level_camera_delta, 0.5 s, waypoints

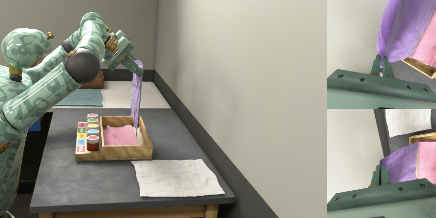R -68 272 1304, 76 64 14, -63 77 -12, 3. L -101 272 1498, 75 65 14, -64 76 -12, 9. Base. Camera 585, 2 29 96, 100 -6 0

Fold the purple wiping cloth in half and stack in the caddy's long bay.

R499501522500500500502 L498501523500500500496 B500500500
